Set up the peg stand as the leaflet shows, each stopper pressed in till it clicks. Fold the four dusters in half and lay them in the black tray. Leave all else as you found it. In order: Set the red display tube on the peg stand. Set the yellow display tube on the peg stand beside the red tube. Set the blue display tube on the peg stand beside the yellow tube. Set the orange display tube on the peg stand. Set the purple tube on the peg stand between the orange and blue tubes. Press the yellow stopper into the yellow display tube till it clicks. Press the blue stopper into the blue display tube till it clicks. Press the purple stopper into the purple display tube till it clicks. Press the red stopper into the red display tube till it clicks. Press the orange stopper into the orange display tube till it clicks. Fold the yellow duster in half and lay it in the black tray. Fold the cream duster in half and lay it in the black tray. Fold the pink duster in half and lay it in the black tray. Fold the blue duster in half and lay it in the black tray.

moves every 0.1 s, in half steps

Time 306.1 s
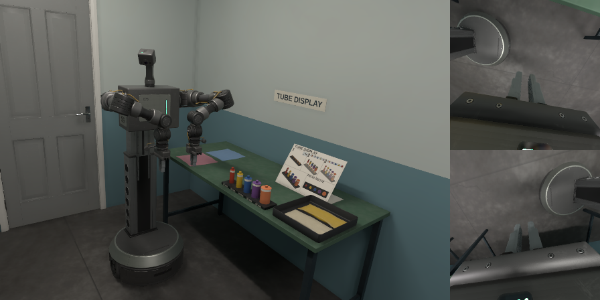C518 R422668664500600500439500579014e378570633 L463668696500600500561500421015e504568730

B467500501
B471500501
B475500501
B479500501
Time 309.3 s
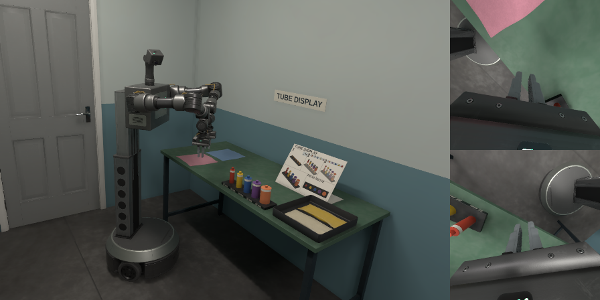C518 R472668743500600500401499513014e460570687 L478668795500600500599500487015e485568844

B500500587
B500500587
B500500585
B500500583
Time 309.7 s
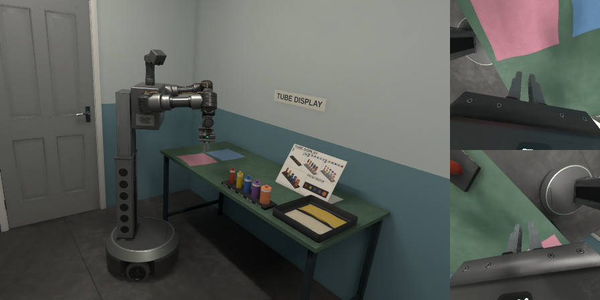C518 R478668771500600500401500488014e481570714 L472668823500600500599500512015e466568872

B500500581
B500500577
B500500572
B500500567
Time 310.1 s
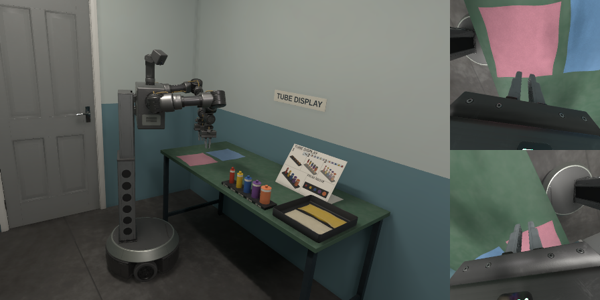C518 R478668796500600500406500467014e493570741 L460668846500600500594500533015e444568893

B500500562
R501500498 L501500498 B500500556
B500500549
R501500498 B500500542
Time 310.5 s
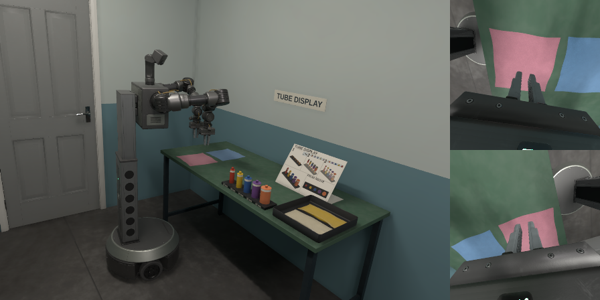C518 R475668812500600500411500454014e498570763 L451668859500600500589500546015e424569904

B500500536
R500500496 B500500530
L502500496 B500500523
B500500515
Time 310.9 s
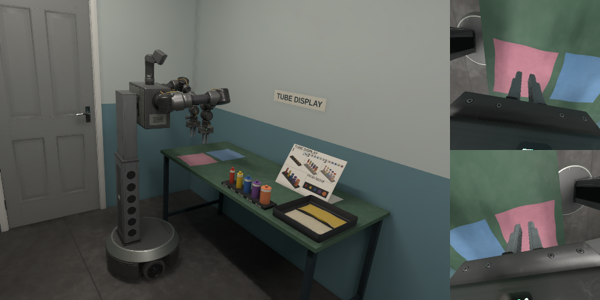C518 R472668822500600500416500446014e499570775 L444668866500600500584500554015e413569909

R501500498 B500500507
hold
hold
hold
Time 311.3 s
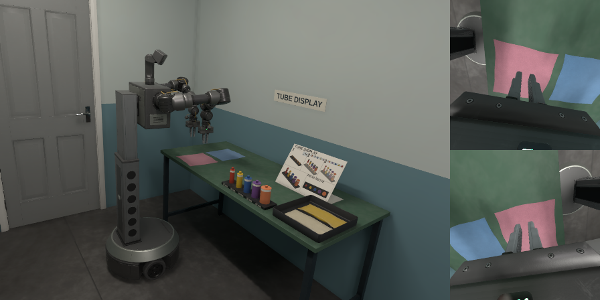C518 R472668823500600500417500445014e500570777 L443668867500600500584500555015e412569910

R500498500
hold
hold
hold
R499512502500500500531 L499512502500500500531
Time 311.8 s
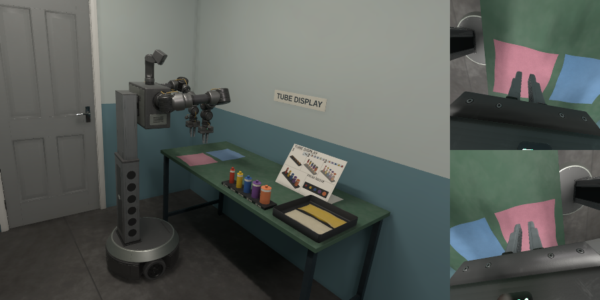C518 R472668823500600500417500445014e500570777 L443668867500600500584500555015e412569910

R498528504 L498528504
R500548506 L498548506
R501560509500498500500 L497560507500498500500
R498574510 L499572508
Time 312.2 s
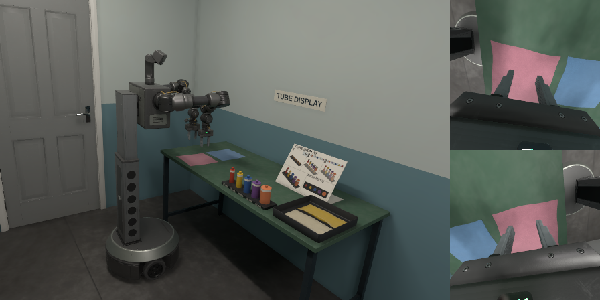C518 R472676824500600500417499445045e499577779 L442676868500600500583500555046e412575910

R498582510 L497580507500498500500
R498584510501498498500 L496584509500498500500e504560495
R499584508 L496584509
R498576506e488554513 L498576506
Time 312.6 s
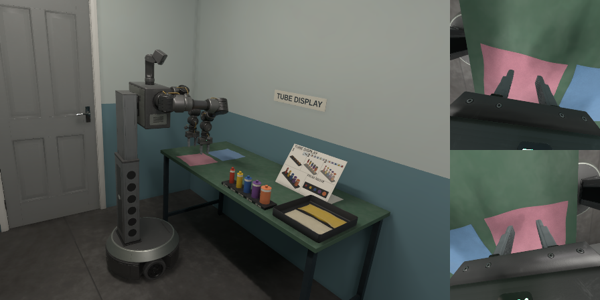C518 R471692826500600500417500444045e497590782 L442692869500600500583500556046e413587909

R499568502e490546509 L499566502
R499554502 L499554502
R500546500 L500546500
R500534500 L500534500
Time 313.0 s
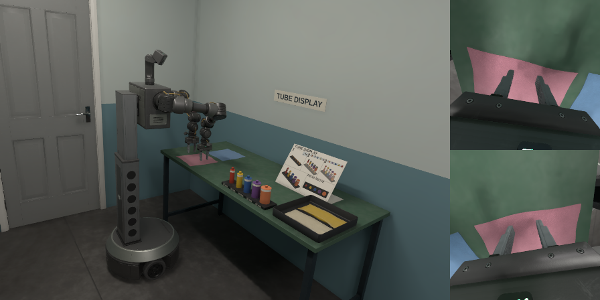C518 R471704826500600500417500443045e495598784 L442704870500600500583500556046e413596908

R500524500 L500524500
R498514499 L500512500
R500504500
hold
